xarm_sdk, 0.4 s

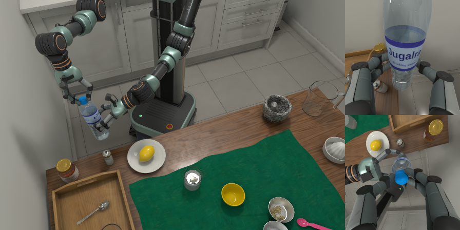R 668 -4 1043, 7 24 -97, 56 -81 -16, 21, tips 0 -23 145, 12 13 146, -12 16 146. L 670 28 921, 62 -65 -43, -77 -61 -18, 48, tips 0 34 145, 12 -31 146, -12 -31 146. Camera 1119 576 1800, -55 -25 -79, -42 91 1
right.set_servo_cartesian([668.0, -4.0, 1043.1, -170.5, -11.2, 33.0])
right.set_gripper_position(138)
right.move_thumb(0.0, -23.4, 144.8)
right.move_index(11.5, 12.6, 146.3)
right.move_middle(-11.5, 15.8, 146.1)
left.set_servo_cartesian([670.1, 27.6, 921.0, -156.9, -62.2, -72.1])
left.set_gripper_position(324)
left.move_thumb(0.0, 34.1, 145.2)
left.move_index(11.5, -30.9, 145.5)
left.move_middle(-11.5, -31.3, 145.6)

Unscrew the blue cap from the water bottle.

right.set_servo_cartesian([667.9, -2.0, 1044.3, -179.0, -14.6, 70.3])
right.set_gripper_position(36)
right.move_thumb(0.0, -1.6, 136.2)
right.move_index(11.5, -4.0, 138.7)
right.move_middle(-11.5, -1.9, 138.6)
left.set_servo_cartesian([669.7, 27.6, 921.8, -156.4, -62.0, -72.7])
left.set_gripper_position(227)
left.move_thumb(0.0, 1.7, 134.0)
left.move_index(11.5, -7.1, 139.3)
left.move_middle(-11.5, -7.7, 139.1)
